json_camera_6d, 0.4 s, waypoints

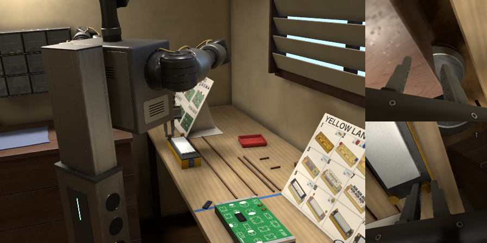R -57 55 1642, 6 94 32, -99 9 -8, 17. L -252 -22 1771, 5 95 32, 90 10 -43, 47. Base. Camera 1415, -6 -95 -32
{"right": {"position": [-0.057, 0.055, 1.642], "rotation": [0.102, 0.316, -0.943, -0.993, 0.085, -0.078], "gripper": 0.017}, "left": {"position": [-0.252, -0.022, 1.771], "rotation": [0.438, -0.313, 0.843, 0.897, 0.096, -0.431], "gripper": 0.047}, "base": [0.000, 0.000, 0.000]}

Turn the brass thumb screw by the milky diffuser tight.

{"right": {"position": [-0.057, 0.055, 1.642], "rotation": [0.102, 0.316, -0.943, -0.993, 0.086, -0.078], "gripper": 0.032}, "left": {"position": [-0.252, -0.022, 1.771], "rotation": [0.438, -0.313, 0.843, 0.897, 0.096, -0.431], "gripper": 0.047}, "base": [0.000, 0.000, 0.001]}
